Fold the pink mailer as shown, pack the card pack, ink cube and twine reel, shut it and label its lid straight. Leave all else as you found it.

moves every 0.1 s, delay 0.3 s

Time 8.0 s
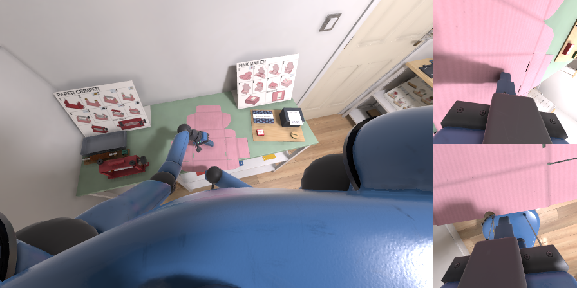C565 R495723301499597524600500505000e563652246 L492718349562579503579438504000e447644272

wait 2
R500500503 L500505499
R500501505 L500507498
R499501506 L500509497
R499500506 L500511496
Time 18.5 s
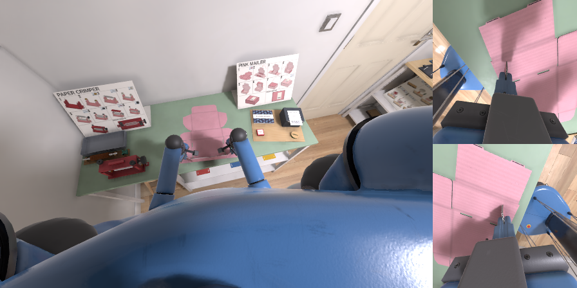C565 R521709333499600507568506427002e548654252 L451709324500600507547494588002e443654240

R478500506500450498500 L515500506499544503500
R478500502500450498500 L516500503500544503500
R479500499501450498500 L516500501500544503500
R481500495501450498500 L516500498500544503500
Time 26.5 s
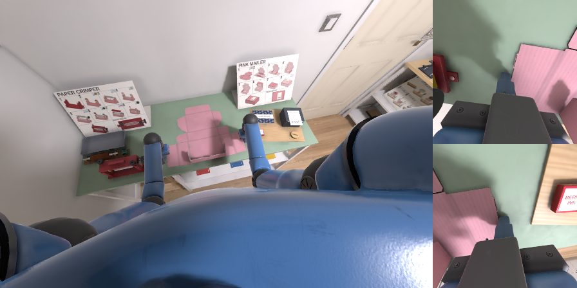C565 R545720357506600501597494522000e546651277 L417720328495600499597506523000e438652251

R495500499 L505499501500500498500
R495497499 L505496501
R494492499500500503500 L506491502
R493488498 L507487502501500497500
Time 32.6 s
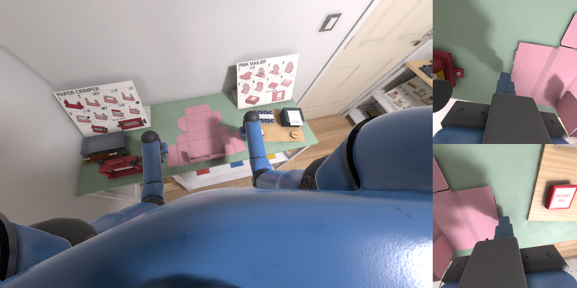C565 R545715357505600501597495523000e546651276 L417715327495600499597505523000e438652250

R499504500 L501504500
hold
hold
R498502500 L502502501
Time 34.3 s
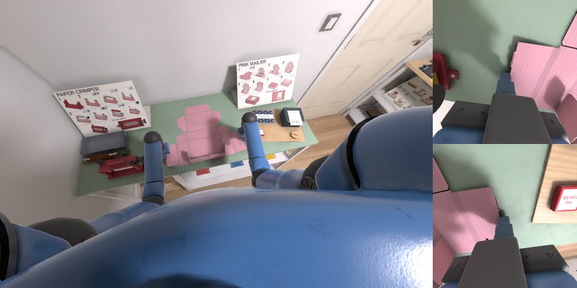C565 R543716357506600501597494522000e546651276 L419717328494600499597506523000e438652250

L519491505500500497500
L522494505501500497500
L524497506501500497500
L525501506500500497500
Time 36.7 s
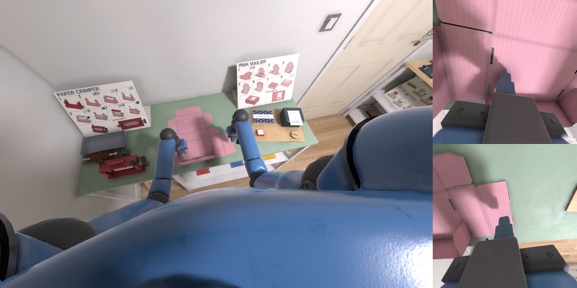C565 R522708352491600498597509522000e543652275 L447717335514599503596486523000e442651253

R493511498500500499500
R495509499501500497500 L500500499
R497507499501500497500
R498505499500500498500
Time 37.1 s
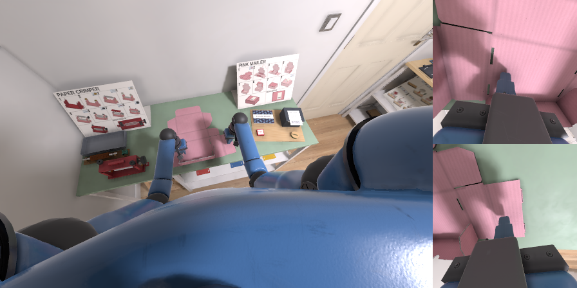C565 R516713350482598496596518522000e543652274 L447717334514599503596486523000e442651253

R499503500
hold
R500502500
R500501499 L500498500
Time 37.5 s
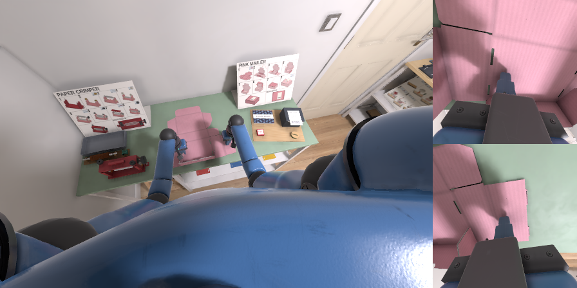C565 R514716350486599496596514522000e542652275 L447717334514599503596486523000e442651253

R498492499 L502490500
R496480499 L504480501
R494469499 L506470501
R494465501500499499500 L505466504
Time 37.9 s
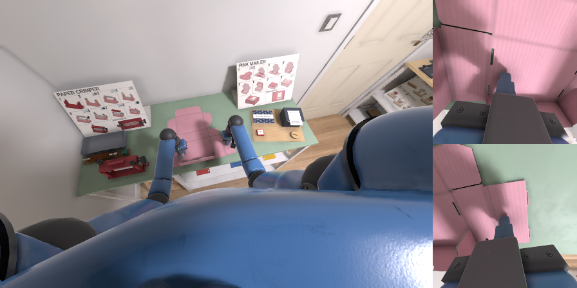C565 R514717350486599497596514522000e542652275 L447717334514599503596486523000e442651253

R500477515501496497500 L495477516498497504500
R507493532502494494500 L483493529497493507500
R510504544502495493500 L475505537496494508500
R511509547501497493500 L470511539497497507500
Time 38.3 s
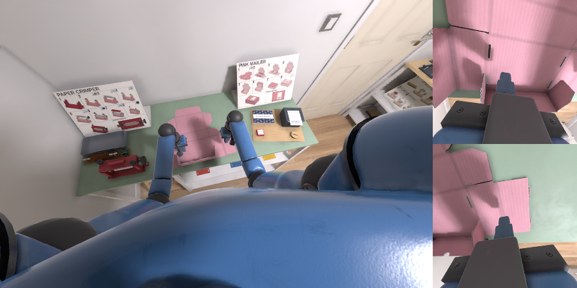C565 R512705350487599497596513523000e542652275 L449705335514599503596486523000e442651254

R514514544501501495500 L467515534499502505500
R516517537502505496500 L467517525501505503500
R514516523502506498500 L474515512502506501500
R511511511501505499500 L483511501501505500500
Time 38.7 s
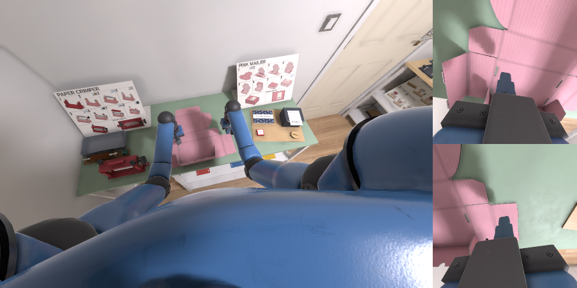C565 R516705366497600498595504530000e538647290 L439706350503600499595498530000e441645270

R506506503 L492505497
hold
hold
hold
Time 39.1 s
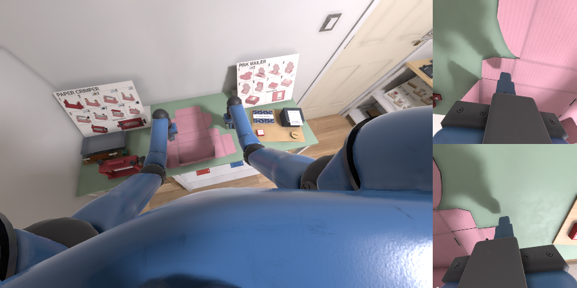C565 R522712378500600499597500523000e538641301 L428713356501600499597500523000e437641278

R500494499 L502492498501500501500
R501486495 L506483494502500501540
R505478485501500499500 L519478483503500501540
R509475473 L533478471504500501540
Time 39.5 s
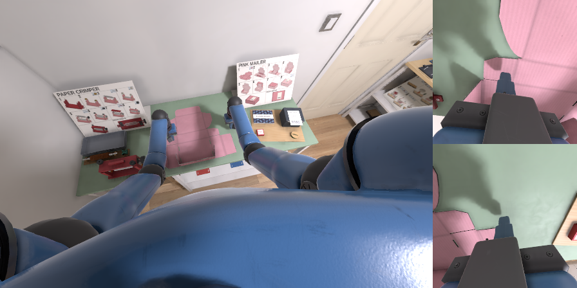C565 R522713378500600500597500523000e538641301 L427713356500600499597500523000e437641278

R511484462500499498500 L542486462505500501540
R513496458500499498500 L545497459505499501540
R512511461500500498500 L543510462505499501528
R510522468500500498500 L537520467504500501500
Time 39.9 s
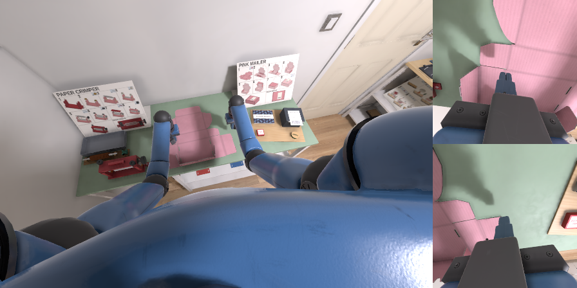C565 R524704372501600501597499523000e540645293 L436704349499600504597500523008e441647267

R505523482 L523523479503500500500
R502517493500500499500 L510520491
R500509498 L503512498
L501504500
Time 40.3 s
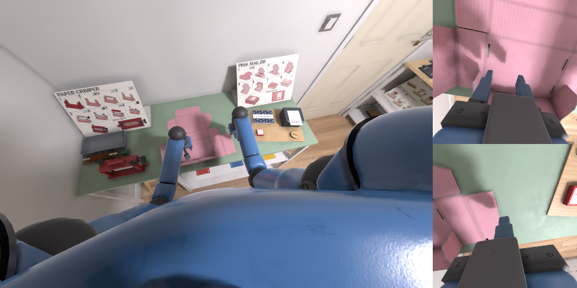C565 R529708356504600501597496523000e543651277 L453707334496599512597501524050e444653248

R500500500
hold
hold
hold
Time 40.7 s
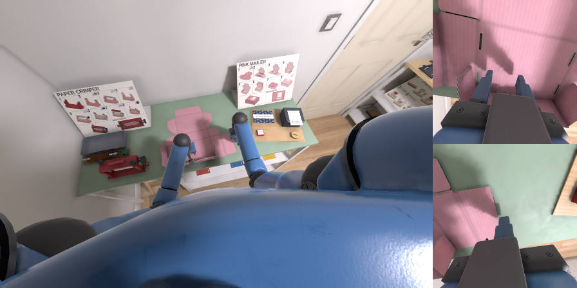C565 R529713354505600501597495523000e543652274 L456713331497599513597500524050e445653244

R500502500 L500504500
R499505500 L500508500
R499510500 L501510500
R499513500 L501510499
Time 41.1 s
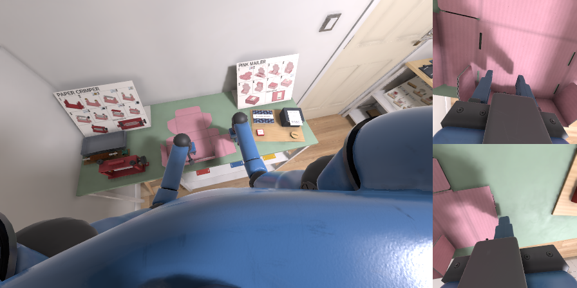C565 R529713354505600501597495523000e543652275 L456713331497599513597500524050e444653245

R499511500 L500509499
R499508500500499500500 L500507500
R499505500 L500505500
R500504500 L500505500
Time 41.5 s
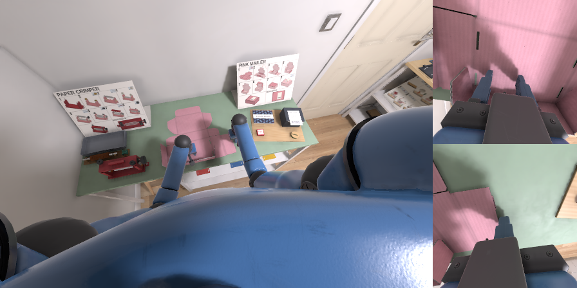C565 R529717354505600501597495523000e543652275 L457717331497599513597500524050e444653244

R500504500 L500507500
R500504500 L500509500
L500511500
L500513500500500500500
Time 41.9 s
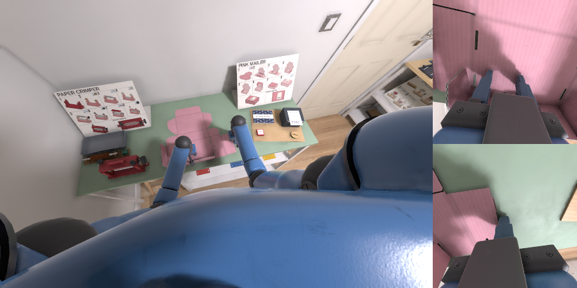C565 R529719354505600501597495524000e543652276 L456719331497599513597500524050e444653245

L500514500
R499503500 L500516500
R497503500
R495504499
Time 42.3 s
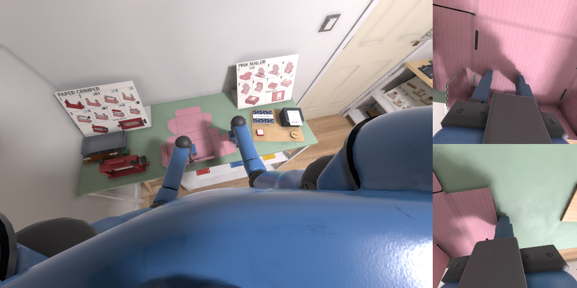C565 R529720355505600502597495524000e543652277 L456719332497599513597500524050e444653246

R492503499
R491503499
R492503500
R492502499
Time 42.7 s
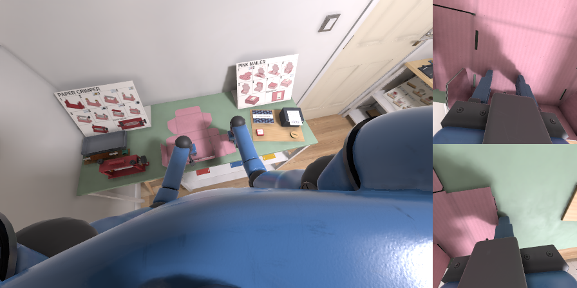C565 R528720355505600502597494524000e542652277 L456719332497599513597500524050e444653247

R493500500
R493497500
R492492499498500503500
R490489499
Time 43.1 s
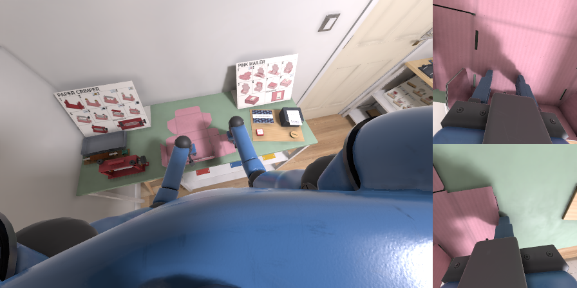C565 R527720354507600502597493524000e541652277 L456719332496599513597500524050e444653247

R488487498498500504500
R487486498
R485487498498500503500
R483489497498500504500
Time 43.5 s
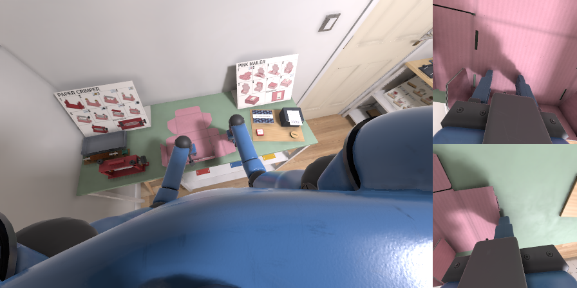C565 R526715354505600502597494524000e542652276 L456719332497599513597500524050e444653247

R480492497
R478496496499500503500
R475500496
R476501496499500502500
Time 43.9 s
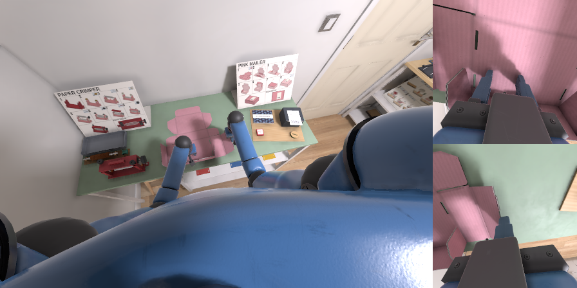C565 R521708353503600501597497524000e541652277 L456719332497599513597500524050e444653247

R477500497498500503500
R478501497498500505500
R480504497498500508500
R481507498498500509500
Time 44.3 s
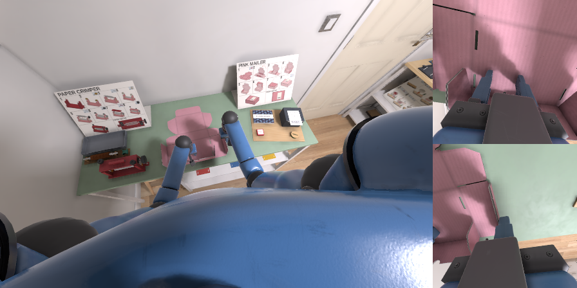C565 R513706351500600501597500524000e540652276 L457719332497599513597500524050e444653247

R483510498497500508500
R484512498497500508500
R486514499498500506500
R489515499499500503500
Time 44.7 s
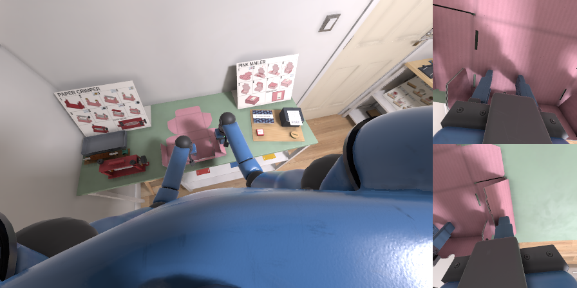C565 R504708349489599498597511524000e539652276 L456719332497599513597500524050e444653247

R492513500500500500500
R494511501500500497500
R496509502500500497500
R497507502500500498500
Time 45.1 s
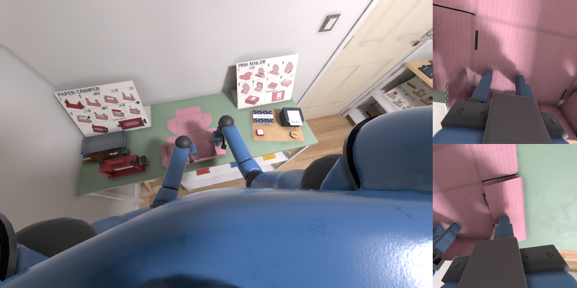C565 R499713347483598496596518523000e539652276 L456719332497599513597500524050e444653247

hold
R499504502
R499504503
R499504503
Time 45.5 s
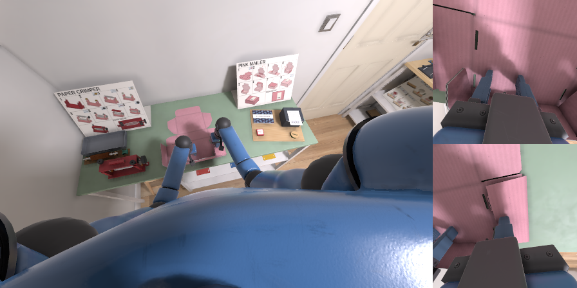C565 R498716347487599497596514524000e538651277 L456719332497599513597500524050e444653247

hold
R499501502 L500515500
R498492502 L500513500
R495481502 L500511500
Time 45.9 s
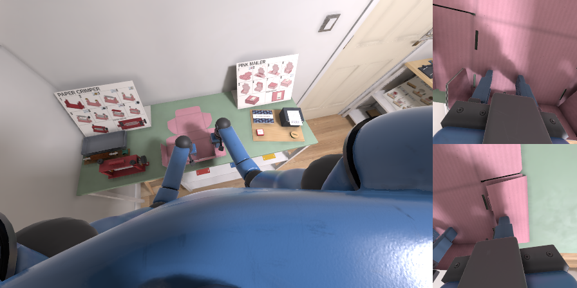C565 R498717347487599497596514524000e538651277 L456719332497599513597500524050e444653247

R493471501 L500509500
R493466500 L500505500
R495472500 L500495500
R499482504 L499482501
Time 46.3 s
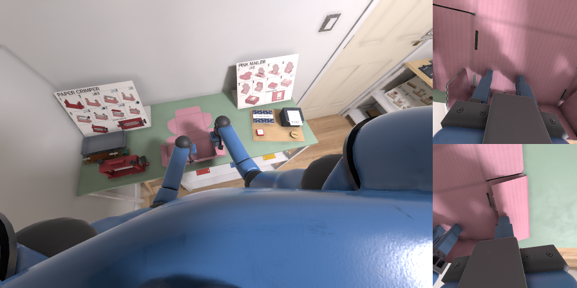C565 R497711346486599497596514524000e538651276 L456719331497599513597500524050e444653246

R504494517500499501500 L492469504500500500500
R508504532501498501500 L483465507498500499460
R510511542502498499500 L471469513497500499460
R511515546502499497500 L459477519496500500460
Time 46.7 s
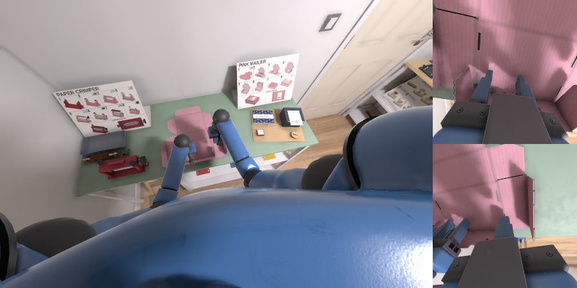C565 R496700347486599497596514524000e538651276 L456713331497599513597500524050e445653244

R514520545502500493500 L452487523496499500500
R516522539502501491500 L450494524496499499460
R514518525501502492500 L450502522496500499468
R511513511501502494500 L451509521497500500500
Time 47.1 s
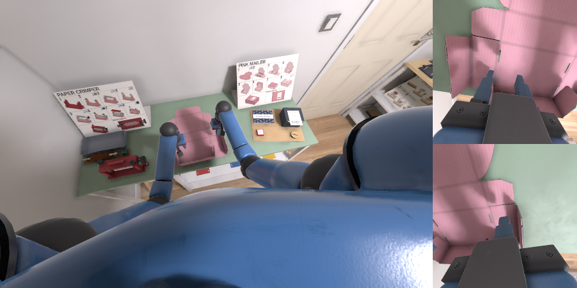C565 R500705365489599498596511526000e534647289 L441701338498600509597500524039e443652251

R507507503501501496500 L456518519497500500500
L464525516498500500500
L478525510498500500500
L491520504
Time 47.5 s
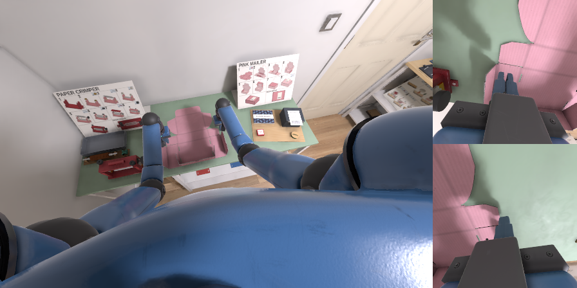C565 R506713374500600499597500524000e532641300 L418705348500600502597499524000e434645269

L498511501
L500503500
hold
hold
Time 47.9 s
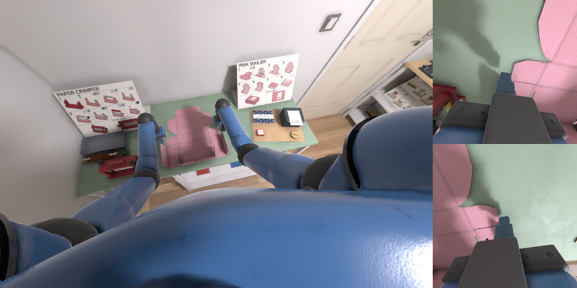C565 R506713374500600500597500524000e532641300 L412713351501600500597500524000e431642274

R499503500 L501503500
R499506500 L501506501
R499510500 L501510501
R499513500 L501513501
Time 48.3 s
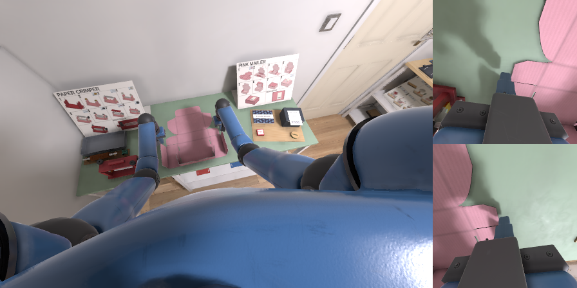C565 R506713375500600500597500524000e532641300 L411713351500600500597500524000e431642275

R499511500 L502512501500501500500
R499508499 L501508501
R500505499 L500505500
R500504499 L500504500
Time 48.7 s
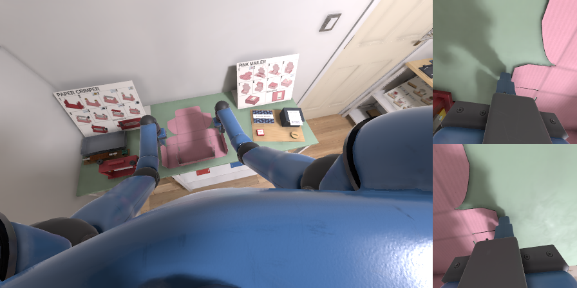C565 R505718374500600500597500524000e531640301 L412718352500600500597500524000e431642276

R500503500 L500503499
R499503500 L501504500
R498504499 L503504500
R495504499 L505504501
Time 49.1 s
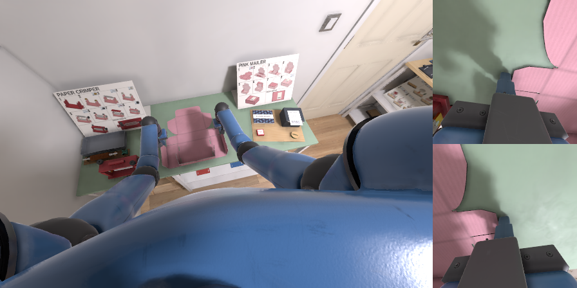C565 R505720374500600500597500524000e531639302 L412720352500600500597500523000e431641277

R493503498 L508504501
R492503498 L509503501
R494503499 L507503501
R495502499 L506502501
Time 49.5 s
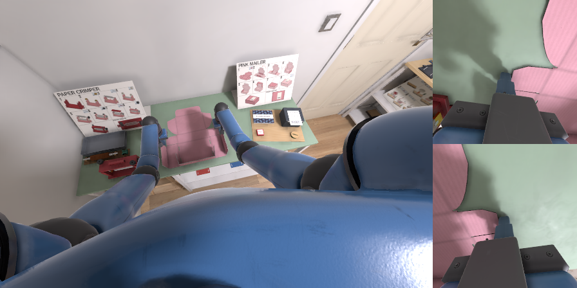C565 R504720375501600500597499524000e530639303 L413720353499600500597500523000e431641278

R495498499 L506499501
R494494498 L506494501
R493489498 L506489501
R492486498500500502500 L508486501
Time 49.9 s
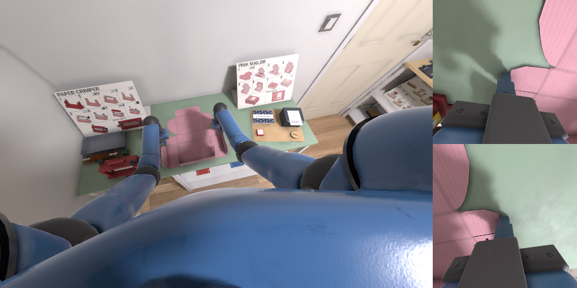C565 R504720374502600500597498524000e530639303 L413720353499600500597501524000e431641278

R491484497 L510484501
R490484497 L511484502
R490488498 L510489502
R493494499 L507495501
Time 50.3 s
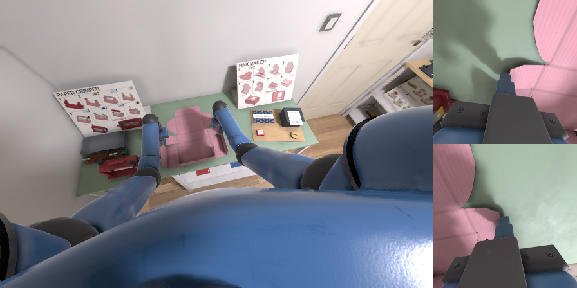C565 R503715374502600500597498524000e530640301 L415715353499600500597501524000e432642276

R502501501 L498501499
R510506503 L490507497
R512511503 L488512497
R510514502 L491514497
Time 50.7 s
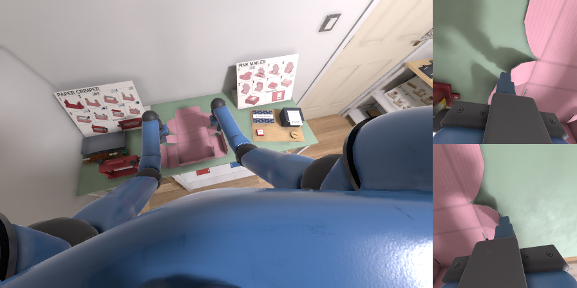C565 R501710374501600500597499524000e529640300 L416710353499600500597501524000e433642276

R505514500 L495514498
R502513500 L498513499
R500511500 L500511500
R499508500 L501508501
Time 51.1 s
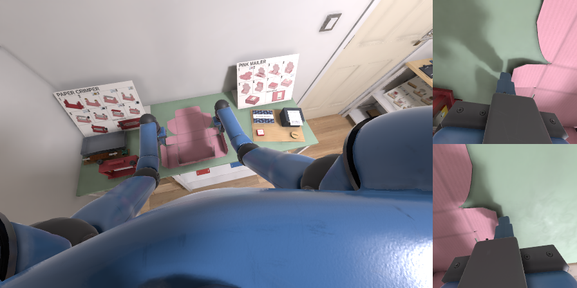C565 R505715374500600500597500524000e531640300 L412716352500600500597500523000e431642275

R499504499 L501504501
hold
hold
R497501499 L503501500
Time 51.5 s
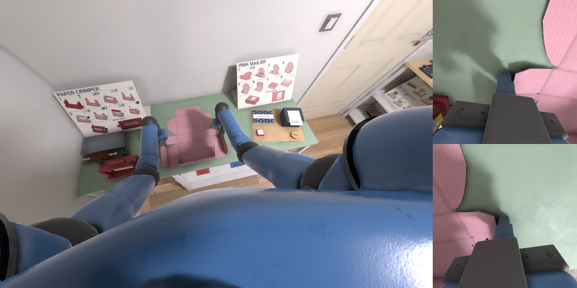C565 R505720374500600500597500524000e531640302 L412720352500600500597500523000e431641277

R494501499 L505501500
R492502499 L507501500
R493501499 L507501501
R493498498 L505498502
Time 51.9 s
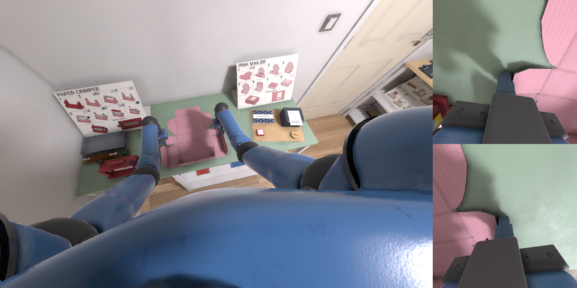C565 R505720374500600500597500524000e531640302 L413720352500600500597500523000e431641277

R493493498 L505494502
R492488498 L507489502
R490486498 L510485502
R492491498 L513484503
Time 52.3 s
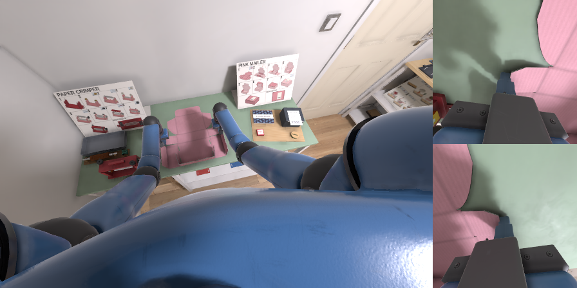C565 R503719374501600500597499524000e530639302 L414719352499600500597501524000e432641277

L516486504500500499500
L518488504
L520490505
L522493505
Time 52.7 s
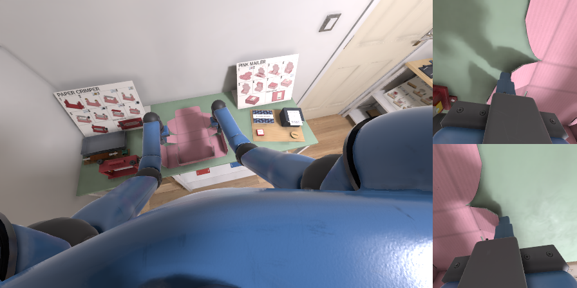C565 R501714374501600500597499524000e529640301 L418712354499600500597501524000e433642276

L522492506
L522494506501500498500
L522498505501500495500
L521502504502500493500
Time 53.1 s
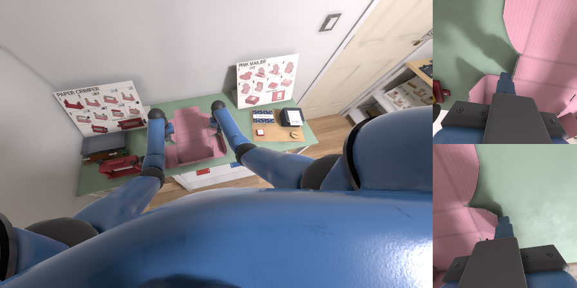C565 R500714373500600500597500524000e529640300 L426707355500600500597500524000e436642276

L519506505502500492500
L517510505502500491500
L516512504502500492500
L513514503502500494500
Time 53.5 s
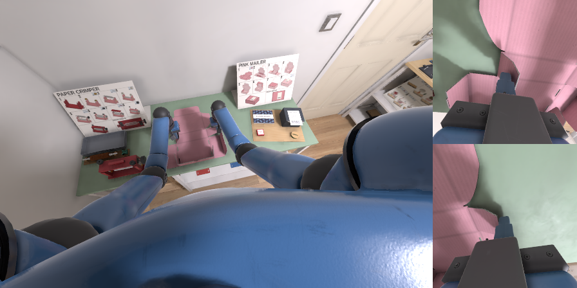C565 R500714373500600500597500524000e529640300 L436708357507600502597492524000e438642277

L511515502
L507513501500500501500
L505511500499500503500
L503508500499500503500
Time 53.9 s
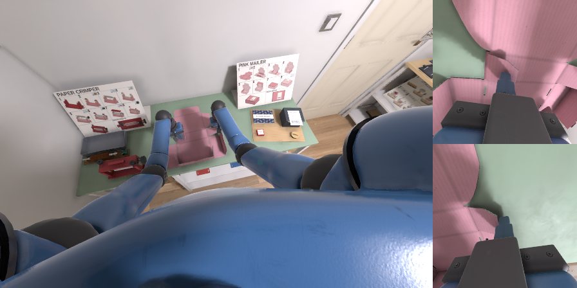C565 R500714373500600500597500524000e529640300 L442713359518598504595482524000e438641278

L501506500
L501506500500500501500
R498499500 L500509500
R494494499 L500511500
